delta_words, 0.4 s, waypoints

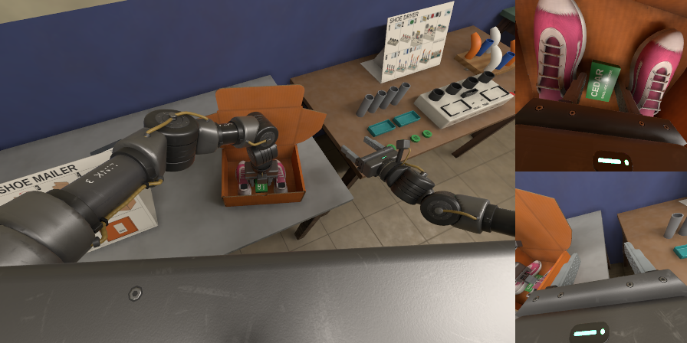R 324 587 426, -39 31 87, 91 0 41, 80. L 12 746 366, 0 100 0, 100 0 7, 53. Base. Camera 764, 0 87 49, 100 0 0

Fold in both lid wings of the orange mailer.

R left 17 up 8 away 3 L up 51 tipaway 0 B500500500
